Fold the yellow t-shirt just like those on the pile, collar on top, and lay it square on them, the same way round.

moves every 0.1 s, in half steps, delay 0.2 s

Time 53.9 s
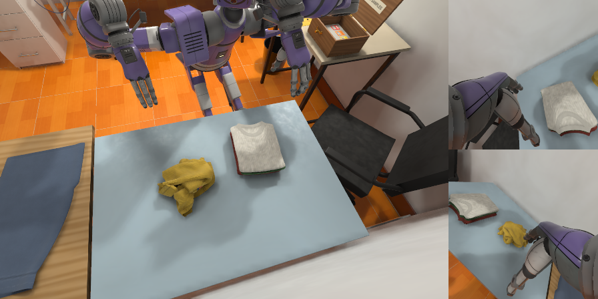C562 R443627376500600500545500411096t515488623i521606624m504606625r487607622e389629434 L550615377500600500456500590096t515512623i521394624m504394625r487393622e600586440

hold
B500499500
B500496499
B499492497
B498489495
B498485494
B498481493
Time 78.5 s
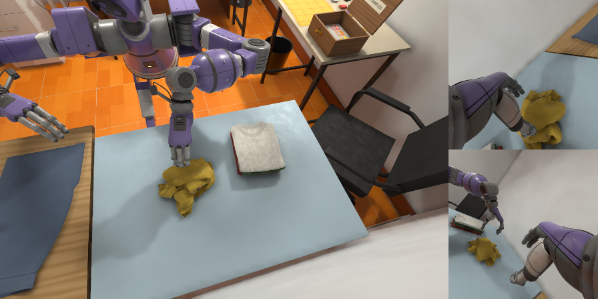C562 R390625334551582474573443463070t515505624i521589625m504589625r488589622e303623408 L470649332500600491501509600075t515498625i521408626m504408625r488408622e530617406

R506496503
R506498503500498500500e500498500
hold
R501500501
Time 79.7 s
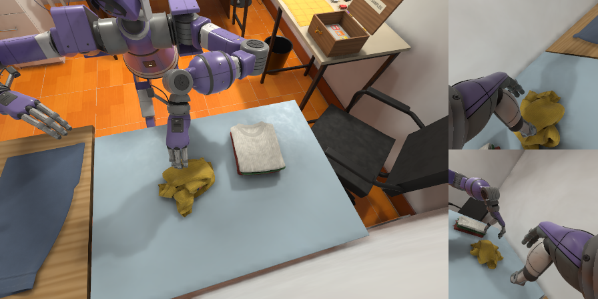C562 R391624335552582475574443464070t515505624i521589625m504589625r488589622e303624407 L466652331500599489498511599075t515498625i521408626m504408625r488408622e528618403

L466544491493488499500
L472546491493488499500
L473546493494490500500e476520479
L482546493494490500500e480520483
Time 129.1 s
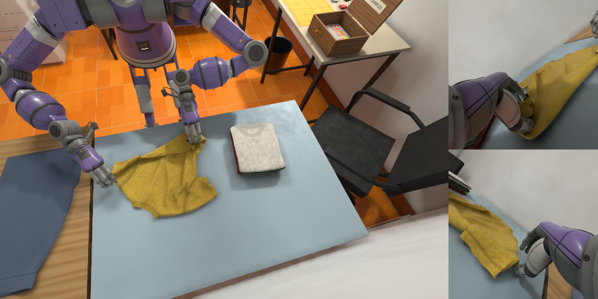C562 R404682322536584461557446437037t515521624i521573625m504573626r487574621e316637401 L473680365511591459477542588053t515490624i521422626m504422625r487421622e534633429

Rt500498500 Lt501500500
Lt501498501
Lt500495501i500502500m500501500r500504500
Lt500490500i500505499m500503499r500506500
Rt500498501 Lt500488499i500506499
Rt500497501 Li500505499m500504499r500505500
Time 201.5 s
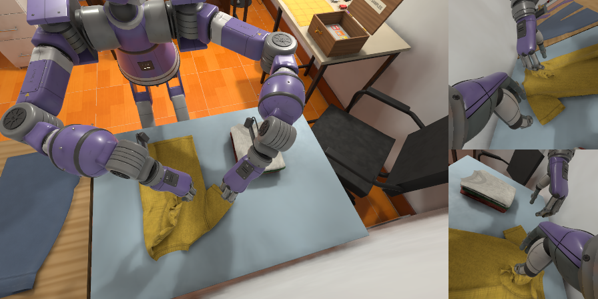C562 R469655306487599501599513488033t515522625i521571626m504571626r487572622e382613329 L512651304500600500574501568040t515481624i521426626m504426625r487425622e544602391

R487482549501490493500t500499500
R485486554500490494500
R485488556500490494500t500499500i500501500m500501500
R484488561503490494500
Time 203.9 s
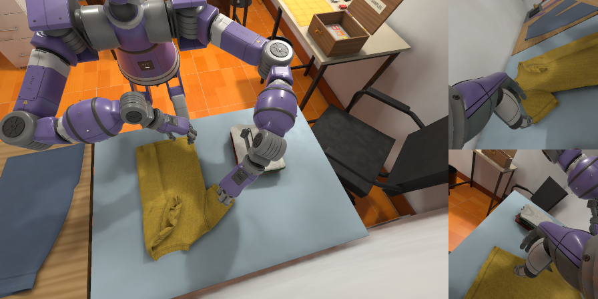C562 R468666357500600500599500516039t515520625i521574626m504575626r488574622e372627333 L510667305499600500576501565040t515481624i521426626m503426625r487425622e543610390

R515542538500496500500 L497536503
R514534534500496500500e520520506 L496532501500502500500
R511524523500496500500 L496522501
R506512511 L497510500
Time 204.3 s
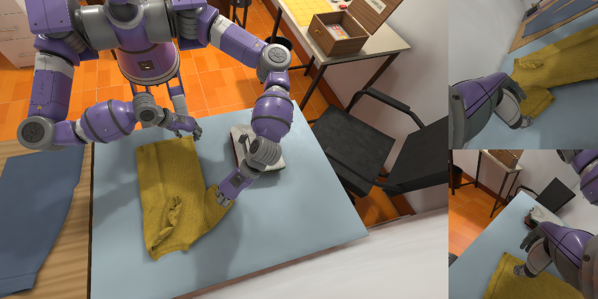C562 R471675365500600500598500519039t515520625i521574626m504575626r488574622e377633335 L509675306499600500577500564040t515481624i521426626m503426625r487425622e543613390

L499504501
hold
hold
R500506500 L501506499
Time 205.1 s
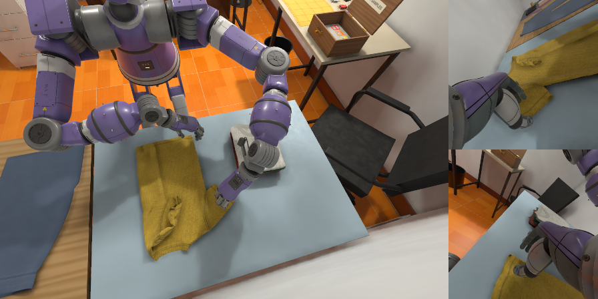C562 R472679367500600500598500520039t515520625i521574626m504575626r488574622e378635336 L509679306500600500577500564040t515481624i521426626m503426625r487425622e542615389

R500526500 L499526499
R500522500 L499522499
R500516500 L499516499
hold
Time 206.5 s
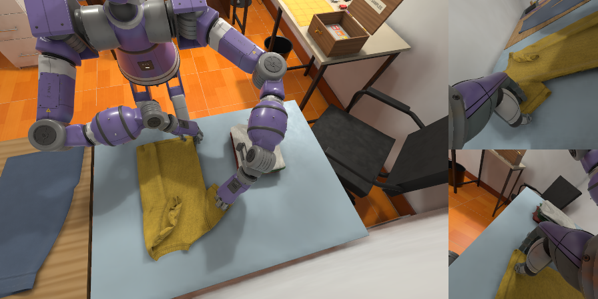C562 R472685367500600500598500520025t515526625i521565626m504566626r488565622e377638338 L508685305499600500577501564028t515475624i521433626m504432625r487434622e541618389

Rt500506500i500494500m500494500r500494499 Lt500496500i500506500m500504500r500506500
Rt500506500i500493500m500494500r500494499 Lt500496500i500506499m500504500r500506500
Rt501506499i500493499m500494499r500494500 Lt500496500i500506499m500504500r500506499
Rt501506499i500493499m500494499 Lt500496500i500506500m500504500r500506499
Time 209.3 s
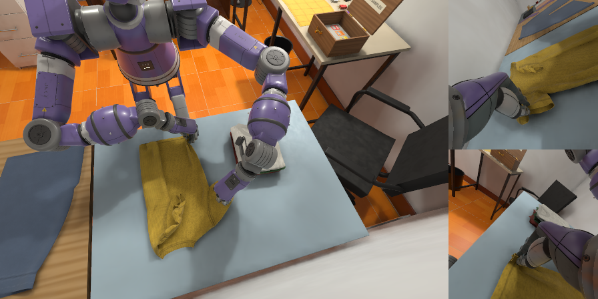C562 R471680367505600501598495520000t515537626i521551626m504551626r488547622e374637337 L505673305500600500580500560000t515462625i521449626m504450625r487454622e541612387

R493486499501500493500 L475466494503506497500
R492486497503500492500 L470468493504506496500
R490486498503500492500 L466470488503506494500
R490486498501500493500 L463474488503506494500
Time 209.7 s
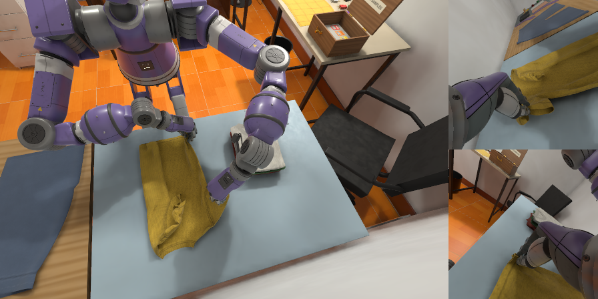C562 R470677366510599502598490520000t515537625i521551626m504551626r488547622e370636338 L499665303502600502583497556000t515462625i521448626m504450625r487454622e539608384

R490488498501500493500 L462478490503506497500e480480474
R489490497503500492500 L462484490501508496500
R489490497502500490500 L462488490503508494500
R489492497502500490500 L460492491504508493500
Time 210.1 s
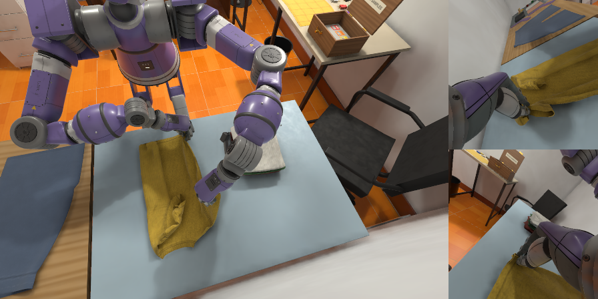C562 R468674366516599503597484519000t515537625i521551626m504551626r488547622e365636339 L492660301506600503585493551000t515462625i521448626m504450625r487454622e535605378

R487492496502500490500 L459490490503508494500
R486494497503500492500 L458492488503508494500
R486494497503500492500 L459494490503508494500
R489496497501500493500 L466498491503506494500
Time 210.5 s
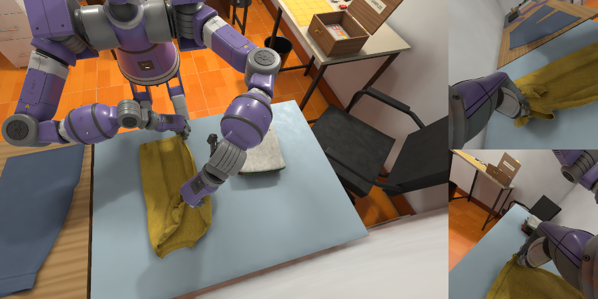C562 R465673365523597505595477519000t515537625i521551626m504551626r488547622e359636341 L483658299511599506588488546000t515461625i521448626m504450625r487454622e529603372

R492498497500500494500 L476498493501504496500
L486500497501504499500
L496500499500502500500
L500500500
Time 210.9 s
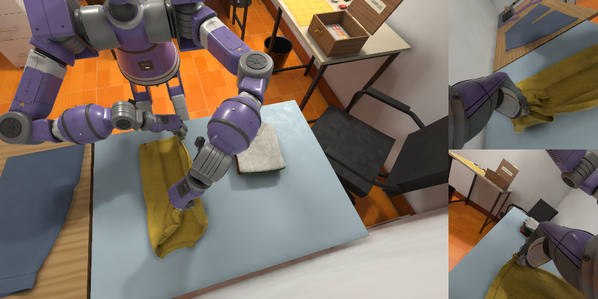C562 R464672365527596505594473519000t515537625i521551626m504551626r488547622e355635342 L477658297514599507589484542000t515461625i521448626m504450625r487454622e524603368

hold
hold
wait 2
R496500499500500497500 L493502499501502499500
R490500498501500496500 L484504496
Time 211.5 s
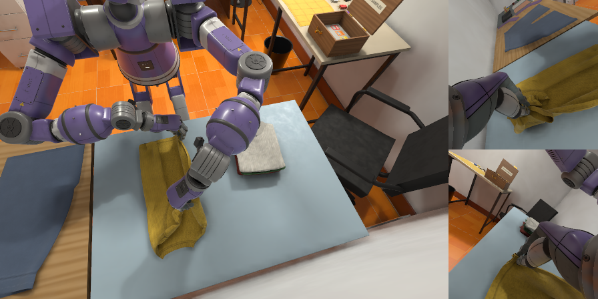C562 R464672365527596505594473519000t515537625i521551626m504551626r488547622e355635342 L477658297514599506589485542000t515461625i521448626m504450625r487454622e524603368

R487502498503500492500 L473508493501504496500e476494481
R486502497502500490500 L466512491501506493500
R486502497502500490500 L466512491503506492500
R486504497503500489500 L468514493504506493500
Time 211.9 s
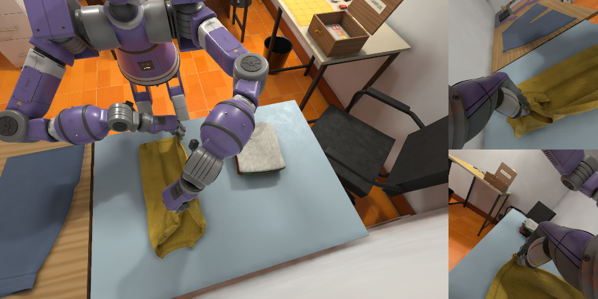C562 R461672364532595506593468519000t514537625i521551626m504551626r488547622e350636344 L473660296517598507590481539000t515461625i521448626m504450625r487454622e519602365

R487506498503500489500 L469516494503506494500
R489506497502500490500e477488508 L469516494501506493500
R489506497502500490500e479488507 L470518493501508493500
R489506497503500489500e480492508 L472518491501506493500
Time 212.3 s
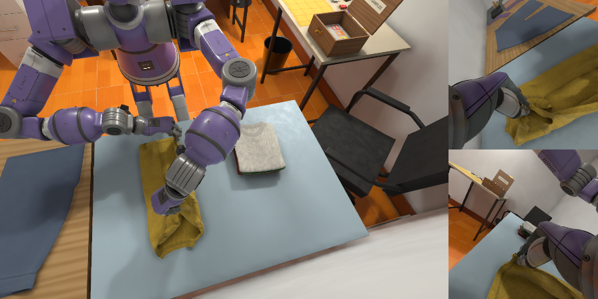C562 R459673364539592508590460518000t514537625i521551626m504551626r488547622e345634347 L466663295523597509591475535000t515461625i521448626m504450625r487454622e512603361

R487508498503500489500e482494510 L470522493503506492500
R490508498503500489500e483492508 L470522493501506493500
R490510498503498489500e487490504 L470524493503504494500
R492512497503498489500e489490503 L473528493501504493500
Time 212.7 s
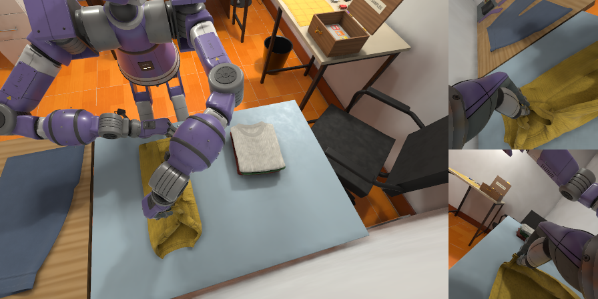C562 R457674363547588509586452517000t514538625i521551626m504551626r488547622e341633349 L460667293529595509591470530000t515461625i521448626m504450625r487454622e503605357

R493514499503500489500 L479530496501504493500
R496516499502502487500 L486528497501504493500
R500520500502500487500 L493532499503506492500
R503522500502500490500 L497532500503506492500
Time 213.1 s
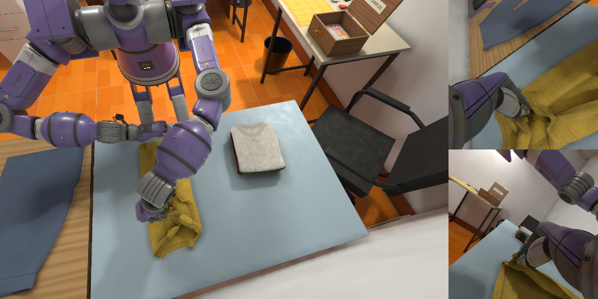C562 R456677363554583511581444516000t514538625i521551626m504551626r488547622e339633351 L455673292534594510590465527000t515461625i521448626m504450625r487454622e495608355

R504520501502500490500 L499528501501504493500
R504514501501500493500 L499522501500504494500
R503508503 L500512500
R501502501499500499500
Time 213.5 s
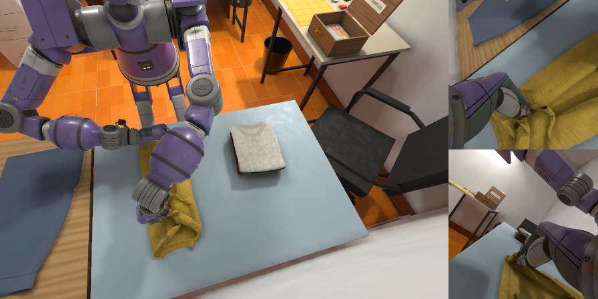C562 R456681363560579513578439515000t514538625i521552626m504551626r488547622e338642358 L455679292539591510589460523000t515461625i521448626m504450625r487454622e490611354

hold
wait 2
Rt502514496i499491497r500501500 L500498500i499508497r500499500
R500498500t501507497i500497498m500501498r499506500 Lt500493497i500502499m500498499r500494500
R500496500t501497499i500507500m500509499r499513501 L500496500t500504499i500492500m500490500r500488500
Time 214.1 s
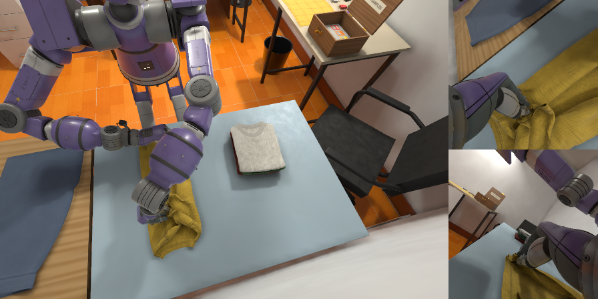C562 R457681363560579512577438516000t514538625i521552626m504551626r488547622e338643358 L455680292539591510589459523000t515461625i521448626m504450625r487454622e490611354

R500496500t501492499i500512500m500513500r500515500 L500496500t500509499i500487500m500487500r500485500
Rt501491499i500515500m500512500 Lt500511500i500486500m501489500r501491500
Ri500509499m500506500r500507499 Lt500507500i500493499r500493500
Rt500498500i500503499r500503500 Li500499499m500498500r500496500
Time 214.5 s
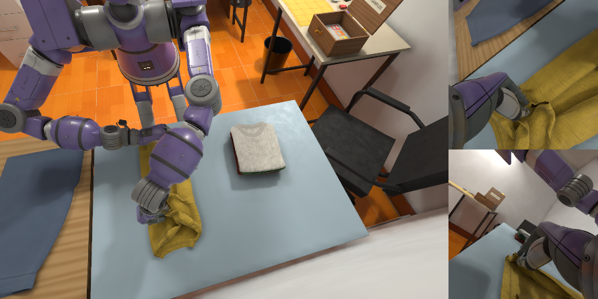C562 R457681363560579512577438516012t515533624i521559626m504561626r487560622e338642358 L455679292539591510589459523012t515466624i521439626m504439625r487440622e490611354

hold
Ri500499500
hold
hold
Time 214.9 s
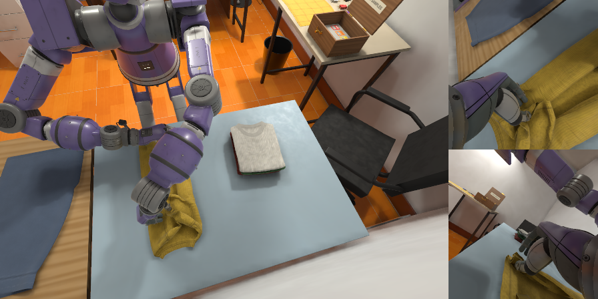C562 R457681363560579512577438516020t515529624i521564625m504564625r488565622e338642358 L455679292539591510589459523020t515471624i521436625m504435625r487435622e490611354

R487496496499500504500t500499500i500501500m500501500r500501500 L489496497500500503500t500501500i500499500m500499500r500499500
R473490493498500510500t500497500i500503500m500503500r500503500e483460486 L479488496500500506500t500503500i500497500m500497500r500497500
R462480490498502516500e479432473 L476478496499498507500
R461470488497502520500m500503500r500503500e481412466 L480466494497494511500t500503500i500497500m500497500r500497500
R465460487496504524500t500497500i500503500m500503500r500503500e485406467 L489458497496490516500t500503500i500497500m500497500r500497500
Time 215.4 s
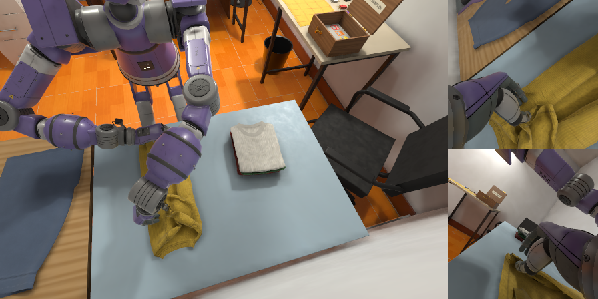C562 R451679362555583511581444516024t515527624i521567625m504567625r487567622e335634355 L452676291536593509590462523025t515473624i521433625m504433625r487433622e489610354

R469454486497506525500t500498500i500502500m500501500r500501500e486426483 L496454501494488517500m500498500
R469454480500514523500t500497500i500503500m500502500r500502500e477454505 L504456504494482514500t500502500m500498500r500498500
R469456474501520518500e473470518 L508460506496478510500t500502500i500498500m500498500r500498500e549470510
R471458470503522514500t500498500i500502500m500502500r500502500 L514464509496478507500
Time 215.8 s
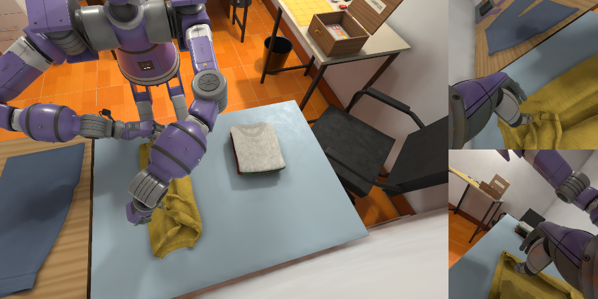C562 R443670358541591506590459512029t515525624i521569625m504569625r487569622e330618352 L450667291525596509590474534030t515475624i521430625m504430625r487430622e497606355

R473460464501524513500m500502500r500502500 L521464510496476507500t500502500i500498500m500498500r500498500
R475462457501524513500t500498500i500501500 L530466510496476507500
R476462453501524513500i500501500m500502500r500502500 L534468512496476507500t500502500i500499500
R478462449503524514500t500498500i500502500 L537470515494476508500m500499500r500499500
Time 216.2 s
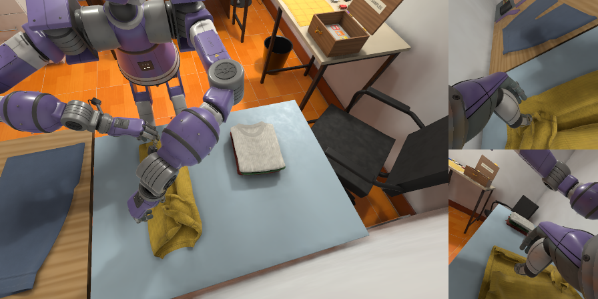C562 R437661350532595500595468496033t515523624i521571625m504571625r487572622e325613355 L454659293518598509584480550034t515477624i521428625m504428625r487428622e508600359

R479464447501522513500 L538472516496476507500t500502500i500498500m500499500r500498500
R481466446501522513500t500498500m500501500r500501500 L541470513496476507500m500499500
R484470446500524514500i500501500m500502500r500502500 L539472512496476507500t500502500m500498500e545480532
R485470445500524514500i500501500 L539472512496474507500e542474534
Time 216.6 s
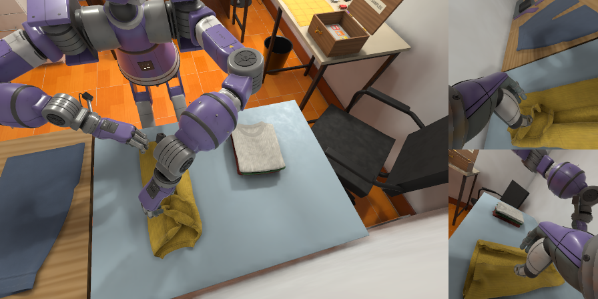C562 R432653339522598497595478479037t515521624i521573625m504573625r487573622e324608355 L462653296511599508575487565038t515479624i521427625m504427625r487426622e520596365

R486472446501524513500 L539474512496476507500
R489474446504524510500 L537476509496476504500
R489476446504524507500 L537480509497476503500
R491474445503524506500 L532476507496476501500
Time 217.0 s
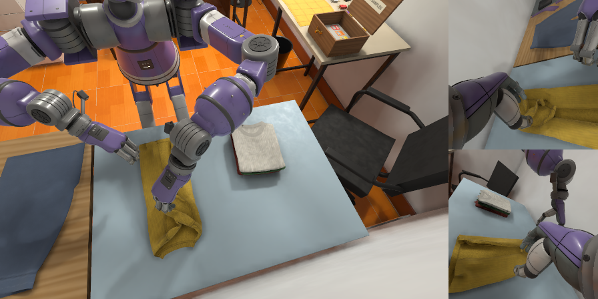C562 R429647327512599496591487461039t515520624i521574625m504575625r487575622e327604353 L470648299505600506562492578040t515480624i521426625m504425625r487425622e528592373

R492476443503524506500 L534476509496476501500
R492478443503524506500 L534478509499476501500
R494478442503524506500 L537480509499476501500
R496480439503524506500 L537480509496476501500
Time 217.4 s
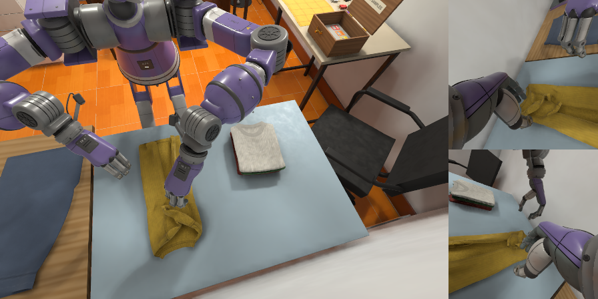C562 R427642315507600497583492445039t515520624i521574625m504575625r487575622e330602349 L477642300502600504547495588040t515480624i521426625m504425625r487425622e534589378

R498482438503524506500e527484476 L537480509496476501500e520484528
R499482436503524506500e530482476 L537482509496476501500e515482527
R499482436503524506500 L535484510497476500500
R502486448501520504500 L531484509497480500500
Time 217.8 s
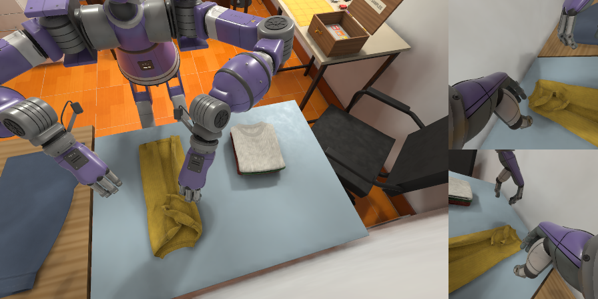C562 R426638301503600499572497431039t515520624i521574625m504575625r487575622e336599344 L485639302501600501530499595040t515480624i521426625m504425625r487425622e538586384

R503492460500514503500 L523490506499486501500
R502496479500508503500 L513496504499492501500
R499498493 L504498501
hold
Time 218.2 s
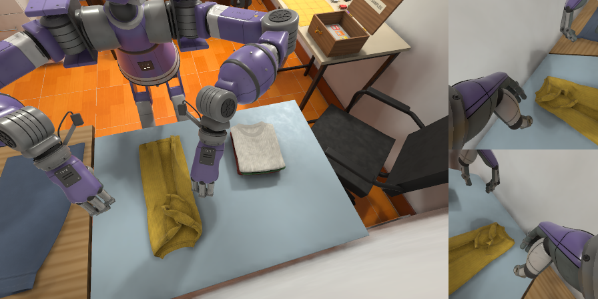C562 R426636292500600500564500423039t515520624i521574625m504575625r487575622e341597341 L490636304500600500519500598040t515480624i521426625m504425625r487425622e540585388

R500500500
L499502499
R506508494501502499500 L499508493501498501500
R511518486501504499500 L497518486501496501500
R520530475503504497500 L495530477503494503500
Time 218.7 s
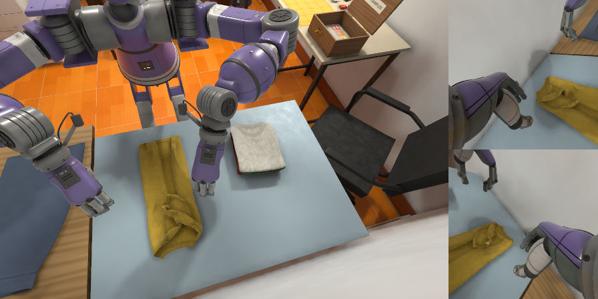C562 R426636292500600500563500422039t515520624i521574625m504575625r487575622e342598340 L490637303499600500518500598040t515480624i521426625m504425625r487425622e540585387

R527540468506506497500 L493540470503490506500
R530546465506508497500 L495546466503488506500
R530544465504508496500 L493544465503490506500
R530544465504508496500e537514483 L493544465503490506500
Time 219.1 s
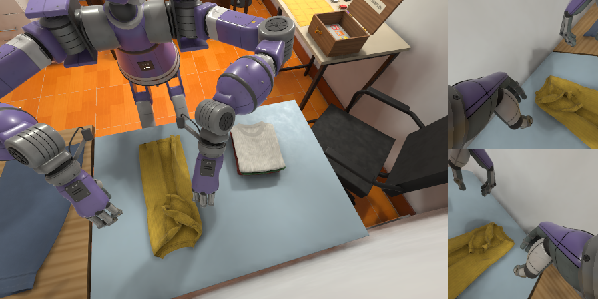C562 R432644286502600504560502420039t515520624i521574625m504575625r487575622e348601336 L489645297496600502511499599040t515480624i521426625m504425625r487425622e537589382

R529546464506508497500 L493546465503490506500
R529544464504508496500 L495546466501490504500
R529544466504508496500 L493544467501488504500e475520471
R529544466504508496500 L493542467503488506500e472518471
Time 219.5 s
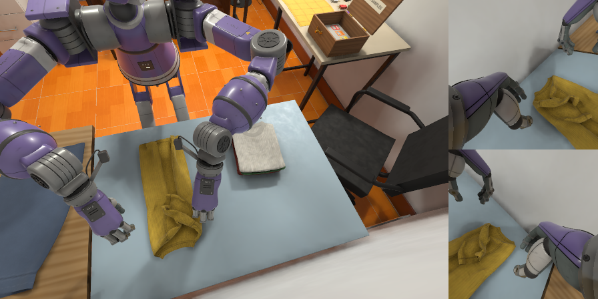C562 R438654278505600508555504416039t515520624i521574625m504575625r487575622e357605333 L487654290492600504504496600040t515480624i521426625m504425625r487425622e532594375

R530542465504508496500 L495542466503490506500e473524476
R531544464504508496500 L493544465501490507500e469528471
R530546465504508499500 L495548466503490506500
R529544464504508499500 L493544465501488504500
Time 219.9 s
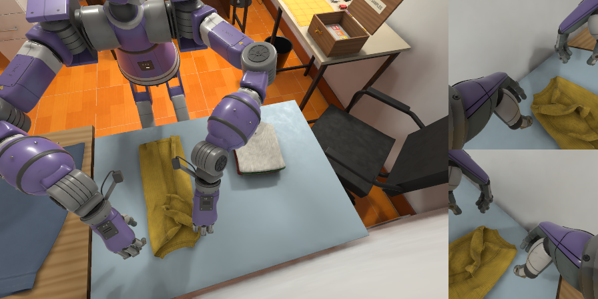C562 R445664271509599512550506414039t515520624i521574625m504575625r487575622e368610330 L486664282487599505496494600040t515480624i521426625m504425625r487425622e526599369

R530544465504508496500 L493544467501488504500
R523536472503506497500 L495536472501492504500
R519526479501504499500 L496528479501494504500
R510514487501504499500 L497516489
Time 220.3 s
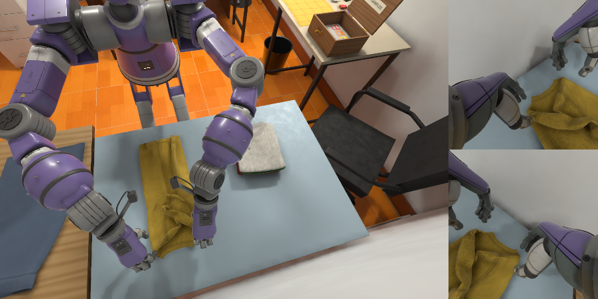C562 R451673263511598515545509411039t515520624i521574625m504575625r487575622e381615330 L484673275483598506489492599040t515480624i521426625m504425625r487425622e518606364

R504506496
hold
hold
R489492506497498500500 L499492507497504497500t500499500i500501500m500502500r500501500
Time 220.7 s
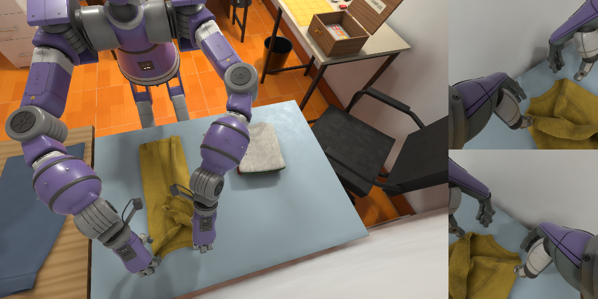C562 R453675262512598516544509411039t515520624i521574625m504575625r487575622e384616330 L484675274482598506488491599040t515480624i521426625m504425625r487425622e516608363

R479482513496494501500 L497484514494508491500t501496500m500501500r500504500
R467472524496492504500 L491474523492514489500t500498500m500502500r500503500
R460466531496492504500 L490470530489520486500t500499500r500505500
R457464534496490504500e431474506 L490474532487522484500t500495500i500503500m500502500e530468519
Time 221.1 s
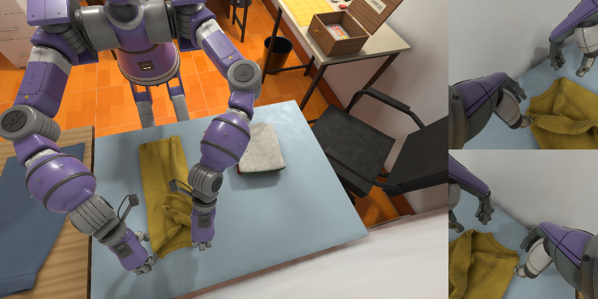C562 R448671265510599514547507412039t515520624i521574625m504575625r487575622e377615330 L483672276487599503493496600036t515478624i521427625m504427625r487428622e520605365

R459464535494490503500 L490480532487520484500t500497500i500504500m500504500r500504500
R459466538496490501500 L490488532489518489500t500497500m500505500
R460466536497492503500 L490494530492516494500t500497500i500504500m500505500r500503500
R459464538497492503500 L490500530494516497500i500504500m500504500
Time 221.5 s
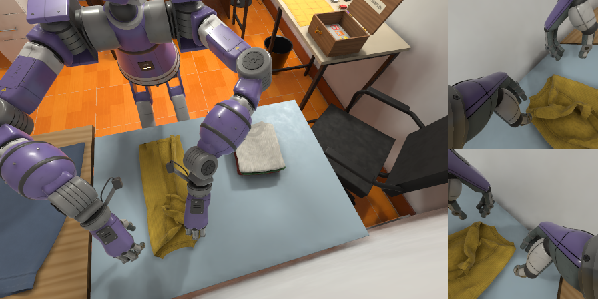C562 R439664272507599510553505415039t515520624i521574625m504575625r487575622e362610332 L481667283498600495508505600029t515475624i521431625m504431625r487433622e526600369

R460466539499492501500 L488504531494516500500t500497500i500504500m500504500r500502500
R459466541497492500500 L486506531493514501500t500501500i500499500m501500500
R461466541497494500500 L484506530493514501500t500496500i500501500m500501500r500502500
R463466542497494500500e450478526 L483508528494514503500t500499500m500502500
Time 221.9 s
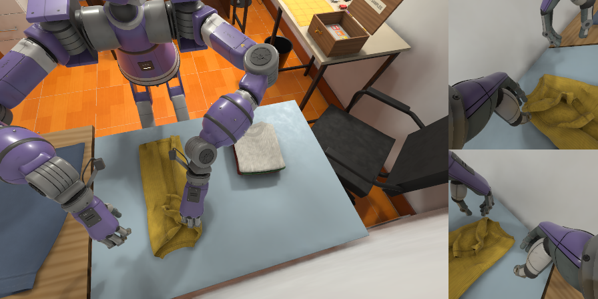C562 R430656280505600507558503418039t515520624i521574625m504575625r487575622e349607336 L479668290498599490520510598023t515472624i521434625m504435625r487435622e531601374

R464466543499494501500 L481510527494514503500t500496500i500504500m500504500r500503500
R468468548499492501500 L481512527494514503500t500497500i500504500
R474472551497492500500 L481514524494514500500t500499500i499500500m500501500
R477474554 L481520521496510501500t500495499i500502500m500502500
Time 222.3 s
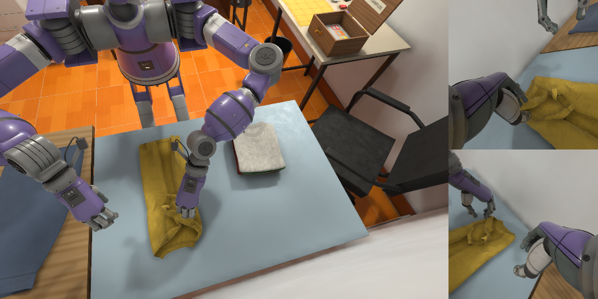C562 R423649290505600505561501421039t515520624i521574625m504575625r487575622e339603342 L475670296495599486529515594017t515469624i521437625m504438625r487438622e534603377

R482478554499498501500 L479530518497506500500t500501500i500499500m499500500e500518500
R490484544 L481532513t500497499i500502499m500501499
R491488534 L486530508500502500500t500501501i500501500m500501500
R496494518 L491518503t500499500
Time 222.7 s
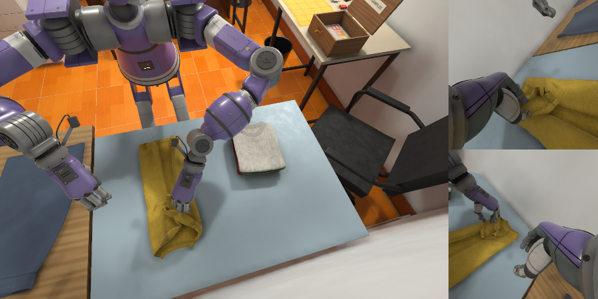C562 R419644301504600503563499422039t515520624i521574625m504575625r487575622e332602348 L470676299495598483535517592014t515467624i521438625m504439625r487438622e534607377

Lt500495499i500502500m500502500
Lt500500501i500501500m500499500
Lm500499500
Lt500503501
